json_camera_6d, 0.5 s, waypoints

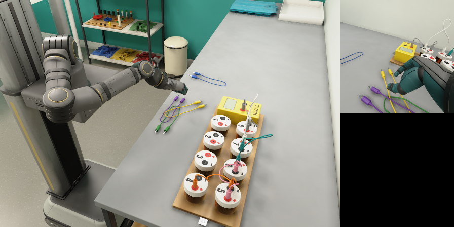R 42 -92 1118, 23 29 93, 93 23 -30, 13, tips 13 22 105, 12 58 105, 6 37 62. Base. Camera 730, -1 -78 -63
{"arm": {"position": [0.042, -0.092, 1.118], "rotation": [0.296, -0.930, 0.218, 0.928, 0.226, -0.295], "gripper": 0.013, "thumb": [0.013, 0.022, 0.105], "index": [0.012, 0.058, 0.105], "middle": [0.006, 0.037, 0.062]}, "base": [0.000, 0.000, 0.000]}

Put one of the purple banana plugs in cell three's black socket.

{"arm": {"position": [0.028, -0.056, 1.152], "rotation": [0.310, -0.948, -0.068, 0.865, 0.311, -0.395], "gripper": 0.013, "thumb": [0.013, 0.022, 0.105], "index": [0.012, 0.058, 0.105], "middle": [0.006, 0.037, 0.062]}, "base": [0.000, 0.000, 0.000]}
